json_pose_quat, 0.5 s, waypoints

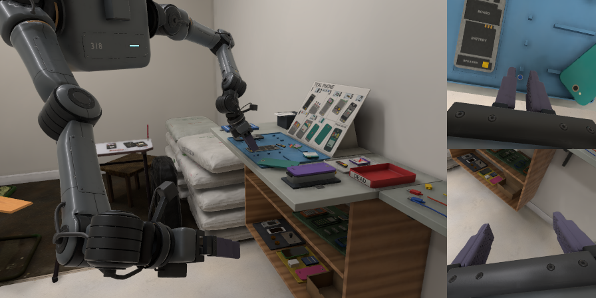R 592 -242 59, 14 84 -52, 92 8 37, 94. L 288 447 44, 32 38 -87, 77 -64 0, 20. Base. Camera 918 -653 412, -55 78 -28, 82 57 -3
{"right": {"position": [0.592, -0.242, 0.059], "rotation": [0.224, -0.521, -0.700, -0.433], "gripper": 0.094}, "left": {"position": [0.288, 0.447, 0.044], "rotation": [0.109, -0.875, -0.409, -0.233], "gripper": 0.020}, "base": [0.000, 0.000, 0.000]}

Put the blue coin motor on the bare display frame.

{"right": {"position": [0.592, -0.242, 0.060]}, "left": {"position": [0.287, 0.444, 0.041], "rotation": [0.030, -0.904, -0.422, -0.055], "gripper": 0.026}}
